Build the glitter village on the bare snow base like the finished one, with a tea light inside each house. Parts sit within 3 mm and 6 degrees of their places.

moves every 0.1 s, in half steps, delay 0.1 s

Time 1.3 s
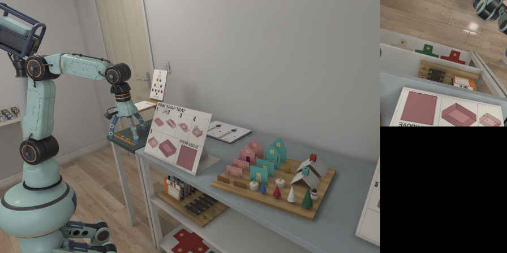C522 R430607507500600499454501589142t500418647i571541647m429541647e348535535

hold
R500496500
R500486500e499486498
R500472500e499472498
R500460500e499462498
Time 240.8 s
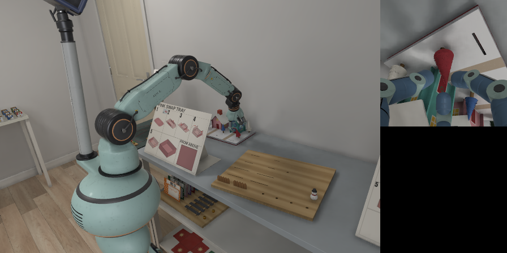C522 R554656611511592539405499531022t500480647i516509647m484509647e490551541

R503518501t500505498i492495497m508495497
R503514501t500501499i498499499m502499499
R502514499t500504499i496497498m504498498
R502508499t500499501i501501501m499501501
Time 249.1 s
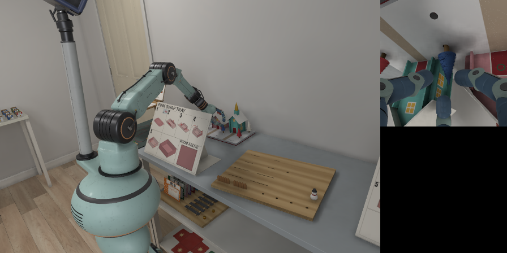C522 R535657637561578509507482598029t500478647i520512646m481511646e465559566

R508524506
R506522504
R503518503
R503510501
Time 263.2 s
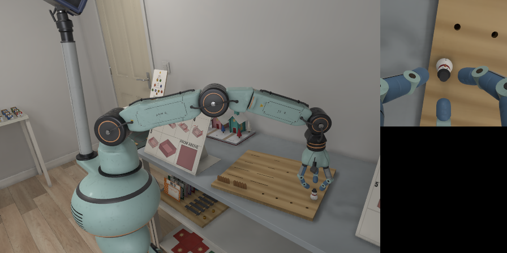C522 R601655463504600499445503584038t500473647i523514647m476514647e516570476

R500546500
R500550500t500506500i495497500m505497500
R502536499t500506500i495497500m505497500
R500522500t500506500i495497500m505497500
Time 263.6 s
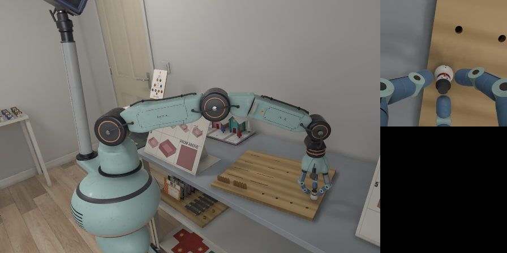C522 R601662462504600499445503584028t500479647i520511647m481511647e516574476

Rt500506500i495497500m505497500
Rt500506500i495497500m505497500
Rt500501500i495497500m505497500
Rt500503498i497499498m503498498
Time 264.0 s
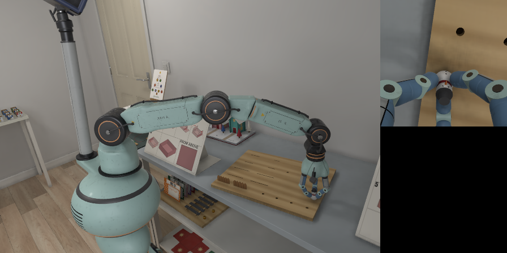C522 R601665462504600499445503584016t500485647i514508647m486508647e517576476

Rt500506497i493496496m507496496
Rt500507497m508496496
Ri493496496m508496496
Rt500507497i491495495m509495495
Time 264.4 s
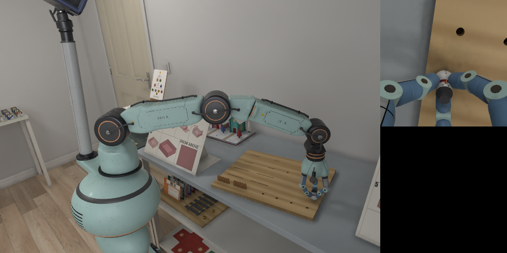C522 R601665462504600499445503584013t500486646i513507647m487507647e517576476

R500500500i490495495m510495495
R500494500t500508496i490495495m511494494
R500484500
R500476500i488496494
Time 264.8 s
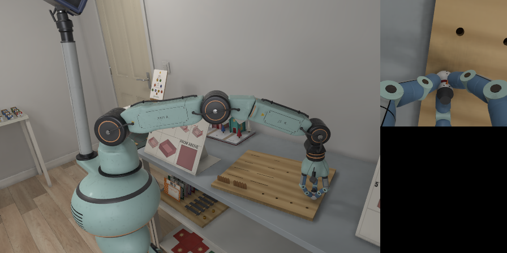C522 R601664462504600499445503584011t500488646i513506646m487506647e517576476

R500474500
R500470500t500505497m513497494
R500472500
R500480500
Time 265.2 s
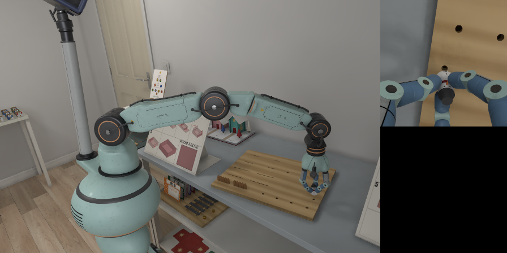C522 R601659462504600499445503584011t500489645i513507646m487506647e516572476

hold
hold
hold
R491494522
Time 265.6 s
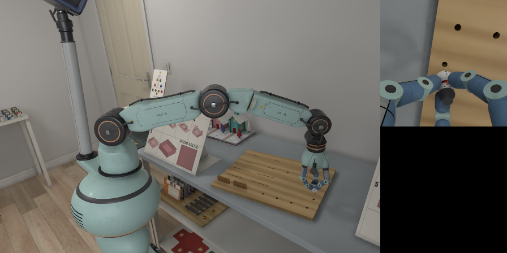C522 R601656462504600499445503584011t500489645i513507646m487506647e516571476

R480486547500502500500t500505498i488496494m513498493
R467486572501502502500
R458492588501502502500
R456496595501504502500
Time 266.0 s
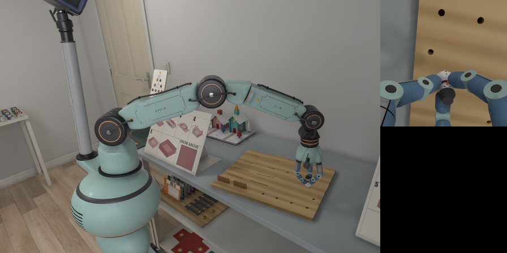C522 R597655472504600500446502584011t500489645i513507646m487507646e514561481

R455498599
R455500597503502501500
R456502595503502503500t500503499i487496494m513497494
R457502597503504503500
